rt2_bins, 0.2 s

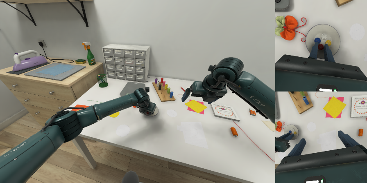R 477 -308 182, 41 -8 -91, -17 -98 1, 110. L 568 -97 23, 38 -27 -89, -56 -83 1, 21. Base. Camera 117 -5 499, 82 -5 -58, -6 -100 0

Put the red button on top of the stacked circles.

0 128 128 128 128 128 128 0 128 128 133 128 128 128 255 128 128 128
